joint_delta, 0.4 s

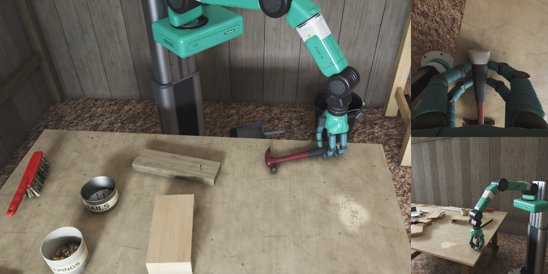R joints -12 75 64 -3 42 37, 652 114 17, -2 -4 -100, 92 -40 0, 26, tips 18 -20 147, 18 22 147, -18 21 147, -18 -20 147. Torso joints 862. Camera 1239 -734 896, -65 42 -64, 59 81 -7

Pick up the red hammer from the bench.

R500500500500500500481t500526488i500465482m500464482r500535482
